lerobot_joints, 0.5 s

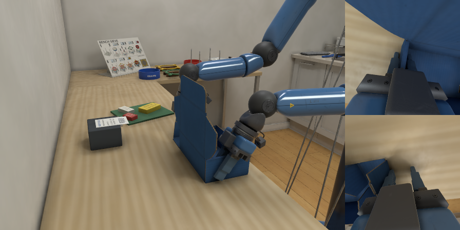R joints -1 25 62 0 -79 -1, 612 -209 16, 14 0 -99, 3 -100 0, 43. L joints -14 11 77 -10 -56 19, 613 113 25, 56 1 -83, 2 -100 0, 22. Torso joints 818. Base. Camera 909 673 432, -27 -90 -35, -96 29 -1
{"right_j1.pos": -0.8, "right_j2.pos": 25.3, "right_j3.pos": 61.7, "right_j4.pos": -0.1, "right_j5.pos": -79.2, "right_j6.pos": -0.8, "right_grip.pos": 46, "left_j1.pos": -14.3, "left_j2.pos": 11.4, "left_j3.pos": 77.3, "left_j4.pos": -10.3, "left_j5.pos": -56.3, "left_j6.pos": 19.0, "left_grip.pos": 24, "t1.pos": 818.3, "forward.pos": 0.0, "left.pos": 0.0, "turn_left.pos": 0.0}

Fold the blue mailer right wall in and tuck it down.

{"right_j1.pos": 6.7, "right_j2.pos": 17.0, "right_j3.pos": 76.1, "right_j4.pos": 21.8, "right_j5.pos": -75.7, "right_j6.pos": -6.9, "right_grip.pos": 47, "left_j1.pos": -14.4, "left_j2.pos": 11.4, "left_j3.pos": 75.4, "left_j4.pos": -11.0, "left_j5.pos": -53.8, "left_j6.pos": 19.8, "left_grip.pos": 24, "t1.pos": 817.6, "forward.pos": 0.0, "left.pos": 0.1, "turn_left.pos": 0.0}
